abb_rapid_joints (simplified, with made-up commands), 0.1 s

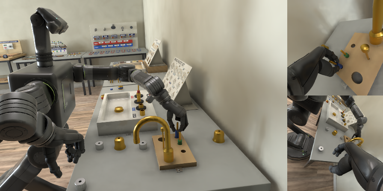R joints 103 125 -78 124 131 -91 -62, 178 -423 178, 1 1 -100, 39 92 1, 42, tips 15 18 124, 24 76 125, 6 76 125, -10 40 66, -22 39 60. L joints 89 10 -89 81 57 -62 48, 561 -90 60, 1 -1 -100, -86 50 -1, 9, tips 15 -34 124, 25 -58 125, 6 -58 125, -9 -40 59, -21 -40 53. Torso joints 239. Base. Camera 360 -895 519, 7 94 -33, 99 -10 -6
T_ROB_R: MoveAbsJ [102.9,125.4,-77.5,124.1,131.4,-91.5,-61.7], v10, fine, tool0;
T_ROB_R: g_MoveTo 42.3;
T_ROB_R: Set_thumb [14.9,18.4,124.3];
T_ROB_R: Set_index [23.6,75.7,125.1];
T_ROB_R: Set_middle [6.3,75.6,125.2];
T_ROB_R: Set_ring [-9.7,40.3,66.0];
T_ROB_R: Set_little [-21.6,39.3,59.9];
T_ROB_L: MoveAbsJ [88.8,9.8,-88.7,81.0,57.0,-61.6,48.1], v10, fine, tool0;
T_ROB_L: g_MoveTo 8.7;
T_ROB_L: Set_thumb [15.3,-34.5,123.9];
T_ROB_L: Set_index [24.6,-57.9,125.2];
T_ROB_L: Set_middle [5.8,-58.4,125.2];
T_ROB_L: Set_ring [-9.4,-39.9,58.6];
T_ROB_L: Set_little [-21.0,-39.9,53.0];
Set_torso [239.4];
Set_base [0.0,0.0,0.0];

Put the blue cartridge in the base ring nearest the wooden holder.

T_ROB_R: MoveAbsJ [102.9,125.4,-77.6,124.1,131.3,-91.4,-61.7], v10, fine, tool0;
T_ROB_R: g_MoveTo 42.1;
T_ROB_R: Set_thumb [15.0,18.5,124.3];
T_ROB_R: Set_index [23.5,74.9,125.2];
T_ROB_R: Set_ring [-9.7,40.4,66.0];
T_ROB_R: Set_little [-21.3,39.4,59.6];
T_ROB_L: MoveAbsJ [91.4,10.9,-88.3,82.4,60.1,-62.5,46.8], v150, fine, tool0;
T_ROB_L: g_MoveTo 0.0;
T_ROB_L: Set_thumb [16.6,-51.2,117.8];
T_ROB_L: Set_index [22.4,-49.9,122.3];
T_ROB_L: Set_middle [5.5,-49.5,121.2];
T_ROB_L: Set_ring [-10.4,-40.9,56.6];
T_ROB_L: Set_little [-21.0,-40.9,51.0];
Set_base [0.1,0.0,0.0];
